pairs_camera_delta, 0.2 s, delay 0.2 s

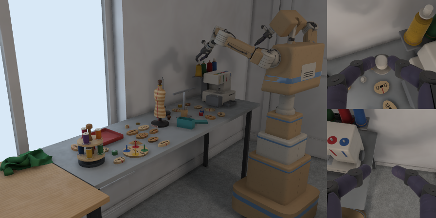R 786 -547 2565, -58 56 59, 57 -24 78, 28, tips 0 -23 146, 0 22 147. L 276 -380 2361, -39 50 78, 84 -16 52, 13, tips 0 15 146, 0 -14 146. Base. Camera 721, 0 -95 -30

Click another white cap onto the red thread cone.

R: position x=-1 y=+0 z=+0 rotation rx=+0.0 ry=+0.1 rz=-0.1 grip=+1 thumb thumb_x=+0 thumb_y=+0 thumb_z=+1 index index_x=+0 index_y=+0 index_z=+0 | L: position x=-1 y=+1 z=+0 rotation rx=+0.0 ry=+0.1 rz=+0.0 grip=-13 thumb thumb_x=+0 thumb_y=-7 thumb_z=-2 index index_x=+0 index_y=+9 index_z=-3 | base forward=+18 left=-2 turn_left=-6.2
